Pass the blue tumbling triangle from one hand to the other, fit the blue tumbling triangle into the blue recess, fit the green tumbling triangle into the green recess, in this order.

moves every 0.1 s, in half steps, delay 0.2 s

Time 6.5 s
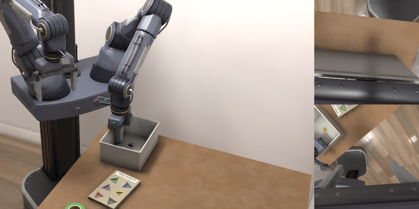C532 R428706577500600500420500439110e372634630 L478772609500600500532500595000e505660659

L503504501
L506502500
L510502498
L510502498
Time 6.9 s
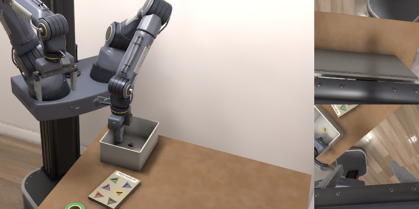C532 R428706577500600500420500439110e372634630 L478772609500600500532500595000e506660659

L506498500
L503492503500504500524
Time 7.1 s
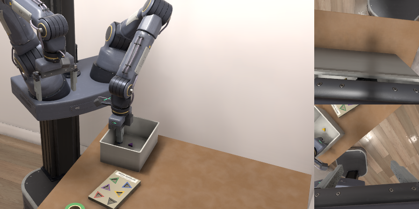C532 R428706577500600500420500439110e372634630 L479772609500600500532500595000e506661659

L499488503500514500500
L496490501500524500500
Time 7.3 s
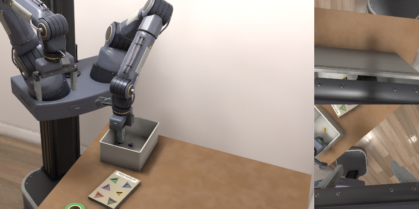C532 R428706577500600500420500439110e372634630 L479772608500600500532500595000e506660660

L497494499500530500500
L498494501500528500500
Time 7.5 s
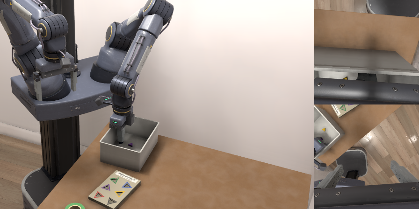C532 R428706577500600500420500439110e372634630 L479771608500600500539500592000e507660660

L498496501500516500500
L499498503500506500500
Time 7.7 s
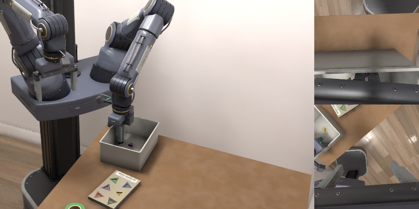C532 R428706577500600500420500439110e372634630 L479771608500600500551500586024e508661660

hold
L501498502
